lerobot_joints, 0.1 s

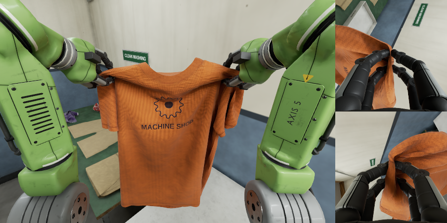R joints 3 41 85 53 126 154 -57, 574 -181 763, 89 12 -44, -45 8 -89, 0, tips 18 -4 147, 18 11 147, -18 5 146, -18 -5 148. L joints 3 40 88 50 129 150 -54, 574 181 764, 89 -13 -44, 45 8 89, 0, tips 18 5 148, 18 -10 148, -18 -6 148, -18 5 146. Torso joints 783. Base. Head 0 26. Camera 126 1 862, 90 0 -44, 0 -100 0
{"right_j1.pos": 3.1, "right_j2.pos": 40.9, "right_j3.pos": 84.9, "right_j4.pos": 53.3, "right_j5.pos": 125.6, "right_j6.pos": 153.8, "right_j7.pos": -57.1, "right_grip.pos": 0, "right_thumb_x.pos": 18.4, "right_thumb_y.pos": -3.6, "right_thumb_z.pos": 146.7, "right_index_x.pos": 18.4, "right_index_y.pos": 11.3, "right_index_z.pos": 147.1, "right_middle_x.pos": -18.4, "right_middle_y.pos": 5.0, "right_middle_z.pos": 146.2, "right_ring_x.pos": -18.4, "right_ring_y.pos": -5.2, "right_ring_z.pos": 147.5, "left_j1.pos": 3.0, "left_j2.pos": 39.8, "left_j3.pos": 87.8, "left_j4.pos": 50.2, "left_j5.pos": 129.1, "left_j6.pos": 149.9, "left_j7.pos": -54.1, "left_grip.pos": 0, "left_thumb_x.pos": 18.3, "left_thumb_y.pos": 5.4, "left_thumb_z.pos": 148.0, "left_index_x.pos": 18.4, "left_index_y.pos": -9.7, "left_index_z.pos": 148.3, "left_middle_x.pos": -18.4, "left_middle_y.pos": -5.7, "left_middle_z.pos": 147.9, "left_ring_x.pos": -18.4, "left_ring_y.pos": 5.1, "left_ring_z.pos": 146.3, "t1.pos": 783.2, "forward.pos": 0.0, "left.pos": 0.0, "turn_left.pos": 0.0, "pan.pos": 0.0, "tilt.pos": 25.9}

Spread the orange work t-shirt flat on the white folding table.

{"right_j1.pos": 3.2, "right_j2.pos": 40.9, "right_j3.pos": 84.8, "right_j4.pos": 53.4, "right_j5.pos": 125.8, "right_j6.pos": 153.8, "right_j7.pos": -57.1, "right_grip.pos": 0, "right_thumb_x.pos": 18.8, "right_thumb_y.pos": 29.0, "right_thumb_z.pos": 123.6, "right_index_x.pos": 18.4, "right_index_y.pos": -35.3, "right_index_z.pos": 112.6, "right_middle_x.pos": -18.4, "right_middle_y.pos": -37.5, "right_middle_z.pos": 111.6, "right_ring_x.pos": -18.4, "right_ring_y.pos": 40.0, "right_ring_z.pos": 110.3, "left_j1.pos": 3.0, "left_j2.pos": 39.8, "left_j3.pos": 87.8, "left_j4.pos": 50.2, "left_j5.pos": 129.0, "left_j6.pos": 149.8, "left_j7.pos": -54.0, "left_grip.pos": 0, "left_thumb_x.pos": 18.2, "left_thumb_y.pos": -30.8, "left_thumb_z.pos": 122.3, "left_index_x.pos": 18.4, "left_index_y.pos": 39.3, "left_index_z.pos": 109.4, "left_middle_x.pos": -18.4, "left_middle_y.pos": 40.8, "left_middle_z.pos": 109.2, "left_ring_x.pos": -18.4, "left_ring_y.pos": -38.7, "left_ring_z.pos": 111.4, "t1.pos": 783.2, "forward.pos": 0.2, "left.pos": 0.4, "turn_left.pos": 0.3, "pan.pos": 0.0, "tilt.pos": 25.9}
